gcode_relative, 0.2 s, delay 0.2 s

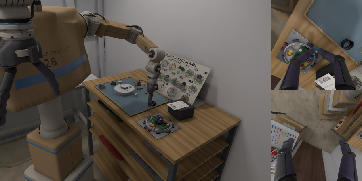R 291 -287 464, 0 0 -100, 0 100 0, 126, tips 0 -74 146, 0 74 147. L 314 455 86, 0 -1 -100, -26 97 -1, 6, tips 0 11 145, 0 -12 146. Base. Camera 666 -553 707, -36 82 -45, 90 43 5

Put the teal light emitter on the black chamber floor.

T1 G91 G1 X0.0 Y-0.3 Z0.0
T2 G91 G1 X29.1 Y-21.5 Z-2.7 A0.3 B-0.2 C-15.6 S0.0
